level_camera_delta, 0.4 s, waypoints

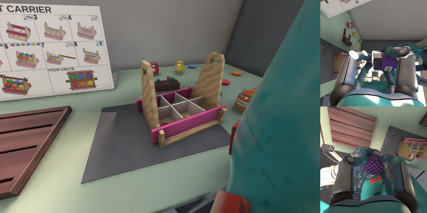R -221 -92 133, 2 100 -2, 96 -3 -26, 35, tips 0 -23 122, 25 0 122, 0 25 122, -24 0 122. L -219 -33 132, 52 1 85, -60 -70 37, 34, tips 0 36 122, 11 0 115, 0 -11 115, -34 0 122. Base. Head -49 38. Camera 184, 0 61 79, 100 0 0

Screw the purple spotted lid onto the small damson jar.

R501500501500596500486t500532479i457500465m501455465r542500466 L500501500500500500485t500465483i483502488m498515490r546502470 B499500500
